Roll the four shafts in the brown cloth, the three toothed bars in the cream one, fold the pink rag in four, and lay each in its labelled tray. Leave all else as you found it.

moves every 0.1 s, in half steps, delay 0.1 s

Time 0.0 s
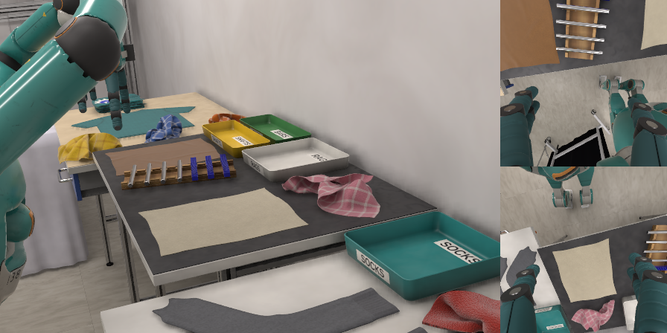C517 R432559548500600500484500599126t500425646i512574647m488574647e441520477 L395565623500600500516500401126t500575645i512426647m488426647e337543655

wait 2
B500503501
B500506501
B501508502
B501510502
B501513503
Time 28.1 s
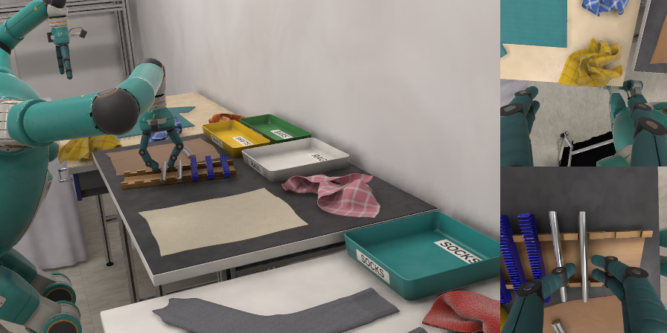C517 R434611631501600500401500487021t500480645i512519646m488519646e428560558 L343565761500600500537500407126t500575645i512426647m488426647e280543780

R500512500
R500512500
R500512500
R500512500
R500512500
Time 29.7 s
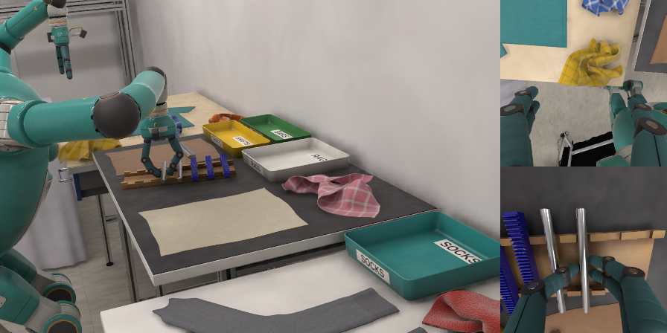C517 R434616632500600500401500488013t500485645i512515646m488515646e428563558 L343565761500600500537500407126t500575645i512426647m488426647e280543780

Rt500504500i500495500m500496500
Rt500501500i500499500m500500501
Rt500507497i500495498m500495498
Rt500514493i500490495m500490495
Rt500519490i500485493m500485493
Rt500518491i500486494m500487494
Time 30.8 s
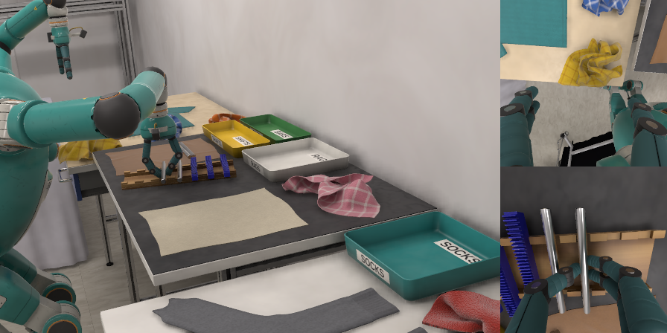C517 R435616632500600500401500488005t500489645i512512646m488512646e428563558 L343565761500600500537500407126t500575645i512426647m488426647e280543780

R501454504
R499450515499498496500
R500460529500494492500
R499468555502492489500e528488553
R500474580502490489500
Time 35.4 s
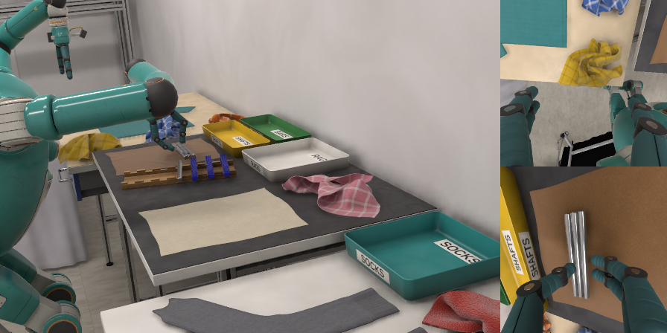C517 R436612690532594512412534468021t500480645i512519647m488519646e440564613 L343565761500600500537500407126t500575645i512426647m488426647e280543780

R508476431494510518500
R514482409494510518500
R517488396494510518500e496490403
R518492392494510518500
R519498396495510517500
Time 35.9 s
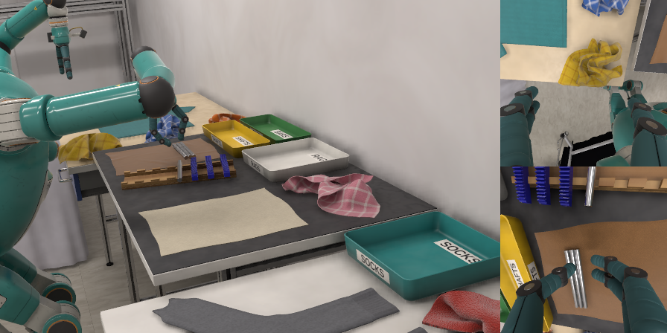C517 R438605671519598506406520474021t500480645i512519647m488519646e441561596 L343565761500600500537500407126t500575645i512426647m488426647e280543780

R520502400497510515500
R522504401497510513500
R523506403497510513500
R519510414497510513500
R516514431496510511500e470490443
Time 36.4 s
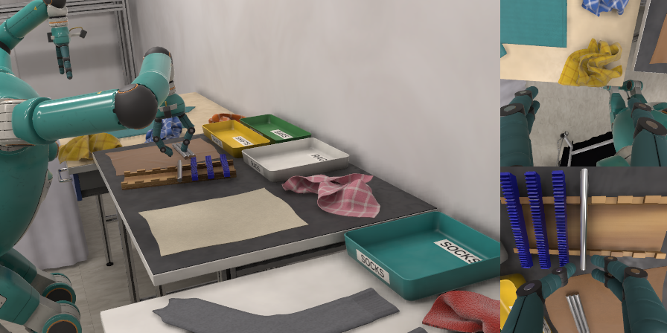C517 R443606643506600502402506483021t500480645i512519647m488519646e434561570 L343565761500600500537500407126t500575645i512426647m488426647e280543780

R509522457497506507500e480496465
R504526479
R501520494
hold
hold
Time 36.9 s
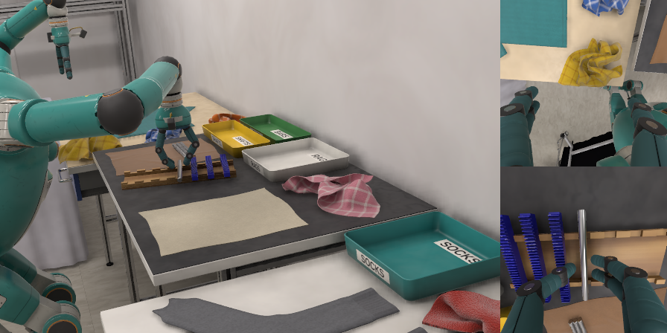C517 R445611633501600500401501487021t500480645i512519647m488519646e429561561 L343565761500600500537500407126t500575645i512426647m488426647e280543780

hold
R498500500499500496500t500502500i500498500m500499500
R496502499502500489500t500506498i500494498m500496499
R494504499504500479500t500502499i500497499m500499500
R493506497504500472500t500499500i500501500
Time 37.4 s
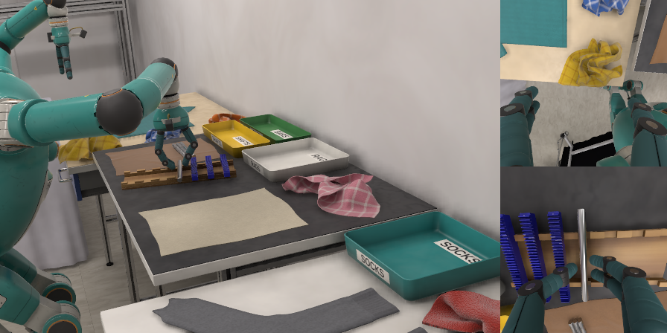C517 R444611633506600501401506487015t500483644i512515646m488517646e429561560 L343565761500600500537500407126t500575645i512426647m488426647e280543780

R496510499503500475500t500498501
R498512500502500481500
R498512500501500487500
R500512500500500492500
R500512500
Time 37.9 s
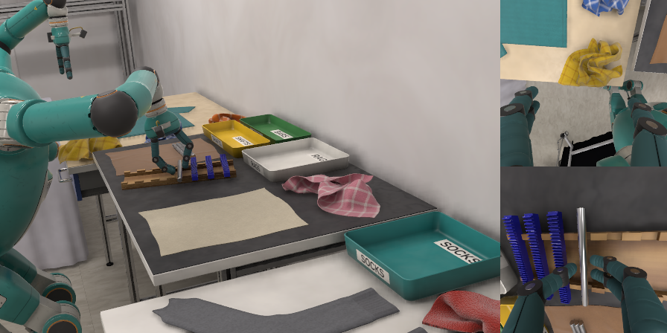C517 R444614633524597503404525488018t500482645i512517646m488518646e427561557 L343565761500600500537500407126t500575645i512426647m488426647e280543780

R500510502
hold
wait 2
Rt500504500i500496500m500496500
hold
Rt500504500i500496500m500496500
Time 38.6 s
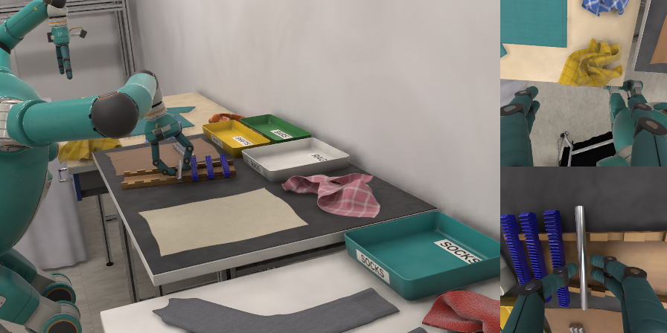C517 R444616633525597503404525487017t500483645i512517646m488517646e427562557 L343565761500600500537500407126t500575645i512426647m488426647e280543780

Rt500504500i500495500m500496500
Rt500504500m500496500
Rt500499500i500501500m500496500
Rt500505498i500496498m500497499
Rt500513494i500490496m500492496
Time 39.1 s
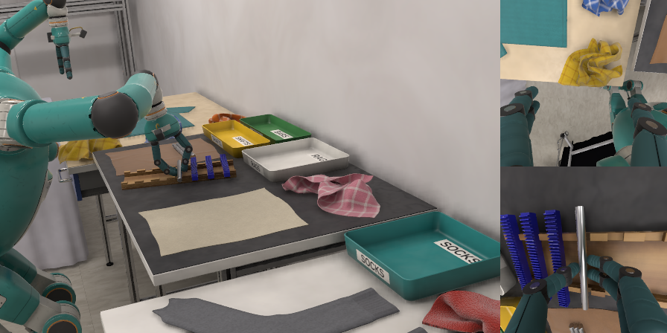C517 R444616633525597503404525487009t500485646i512513647m488512647e427562557 L343565761500600500537500407126t500575645i512426647m488426647e280543780

Rt500519491i500486494m500488494
Rt500518491i500486494m500487494
Ri500486494
hold
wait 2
R500476500
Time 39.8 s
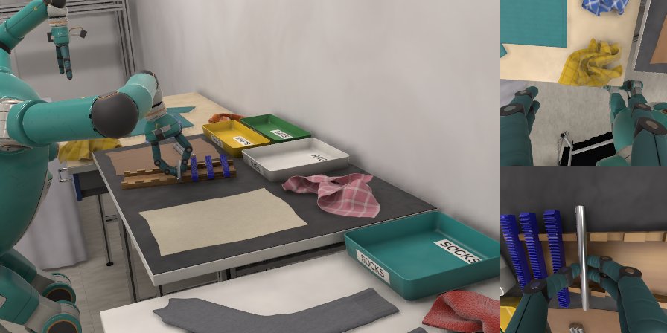C517 R444616633525597503404525487006t500488645i512512646m488511646e427562557 L343565761500600500537500407126t500575645i512426647m488426647e280543780

R500454502
R498450511502498498500
R494460522502496498500
R489470547502494498500
R485478575502492498500e540500575
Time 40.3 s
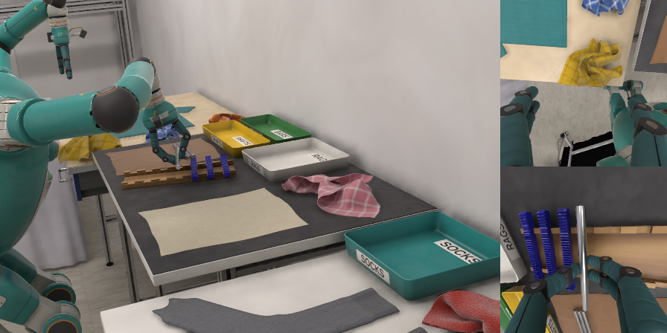C517 R443607635526596504405526486006t500488645i512512646m488511646e428559559 L343565761500600500537500407126t500575645i512426647m488426647e280543780

R481486592499490496500e546502594
R478488599501490496500e540504604
R477494597501492496500e534502601
R480500590501492496500e524502593
R480504590501490496500
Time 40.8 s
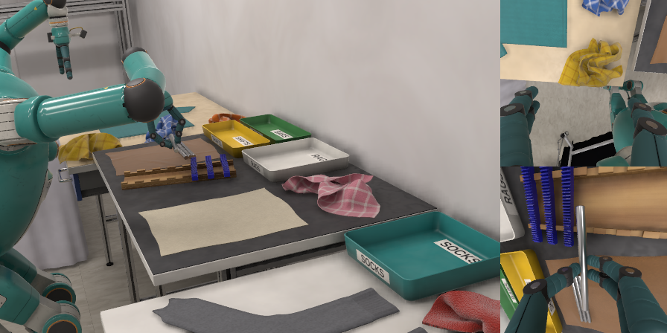C517 R438603658529596507407529479006t500488645i512512646m488511646e438560583 L343565761500600500537500407126t500575645i512426647m488426647e280543780

R480508590502490498500
R479514586503490495500
R482520579503490495500
R487528564501492496500
R494532548502492498500
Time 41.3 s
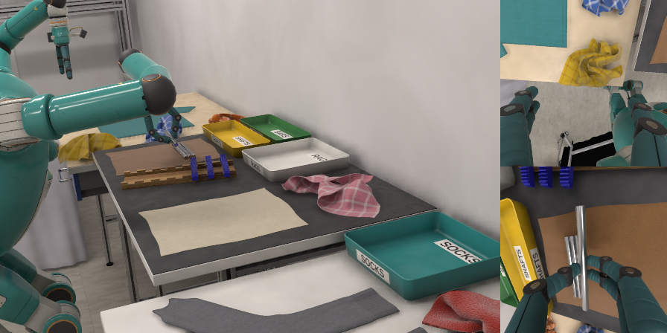C517 R434606682531594510410533471006t500488645i512512646m488511646e441562607 L343565761500600500537500407126t500575645i512426647m488426647e280543780

R500536529
R505534513
R503520505
hold
hold
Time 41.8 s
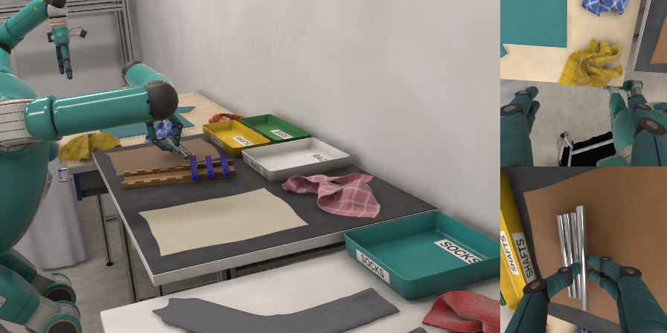C517 R433614689532594512412534468006t500488645i512512646m488511646e440567613 L343565761500600500537500407126t500575645i512426647m488426647e280543780

hold
R500502498
R500504498
R500506500500500498500
R500508500
R498508500
